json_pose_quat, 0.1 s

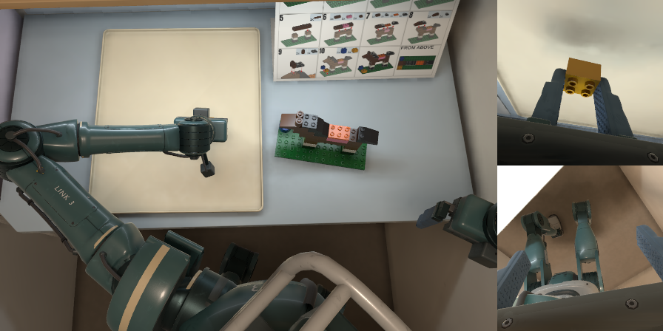R 316 -169 376, 0 0 -100, 0 -100 0, 110. L 399 342 70, 43 19 -88, -41 91 0, 31. Base. Camera 112 84 1028, 24 12 -96, 45 -89 0
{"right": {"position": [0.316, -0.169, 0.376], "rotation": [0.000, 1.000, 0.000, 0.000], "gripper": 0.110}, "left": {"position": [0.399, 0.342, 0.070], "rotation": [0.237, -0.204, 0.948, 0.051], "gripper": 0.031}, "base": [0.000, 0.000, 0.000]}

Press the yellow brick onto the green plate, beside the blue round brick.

{"left": {"position": [0.401, 0.285, 0.074], "rotation": [0.236, -0.189, 0.952, 0.045], "gripper": 0.019}}
